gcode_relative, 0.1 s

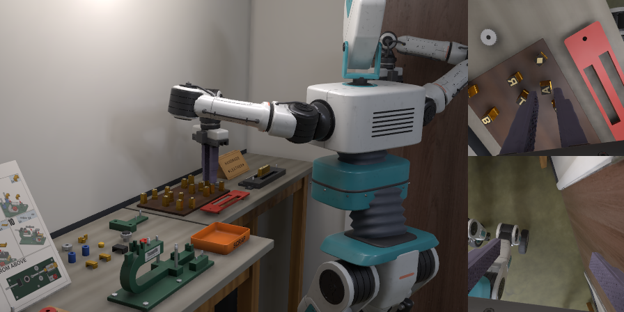R 280 -340 241, 0 0 -100, 0 -100 0, 128. L 433 276 60, 0 0 -100, -99 -11 0, 23. Base. Camera -1238 1365 632, 79 -56 -24, -57 -82 2

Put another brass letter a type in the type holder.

T2 G91 G1 X0.0 Y-0.1 Z-2.0
